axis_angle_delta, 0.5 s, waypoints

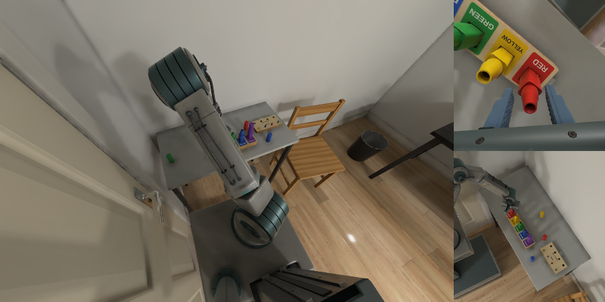R 510 27 104, 0 0 -100, -74 67 0, 42. Base. Head -19 55. Camera -9 127 774, 54 -18 -82, -32 -95 0

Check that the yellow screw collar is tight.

position: 0.1 -2.3 0.4; rotation: 0.01 0.01 1.00 51.9
base: 0.0 0.0 0.0
